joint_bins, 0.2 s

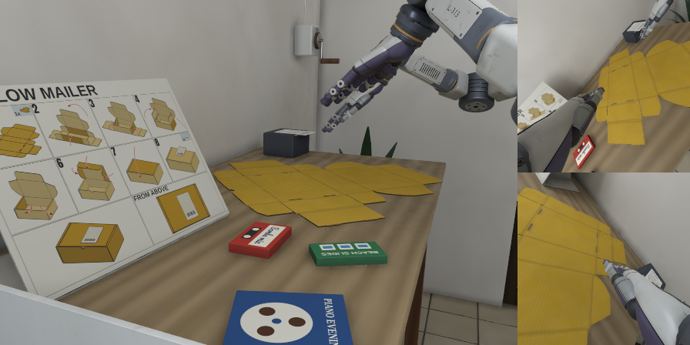R joints 62 37 -51 96 56 -88 26, 603 -177 892, -17 -6 -98, 93 31 -18, 28, tips 56 104 74, 27 140 101, 4 153 102, -17 145 97, -39 120 88. L joints 66 59 -46 123 69 -90 36, 497 232 987, -4 4 -100, -95 31 5, 29, tips 55 -104 75, 27 -144 97, 4 -153 102, -17 -145 97, -39 -121 87. Torso joints 611. Base. Camera 352 1092 1079, 40 -89 -24, -91 -41 0

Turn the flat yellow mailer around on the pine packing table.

121 129 126 128 124 135 128 76 128 128 128 128 128 128 128 128 128 128 128 128 128 128 128 118 131 118 137 131 144 111 77 128 128 128 128 128 128 128 128 128 128 128 128 128 128 128 128 128 128 128
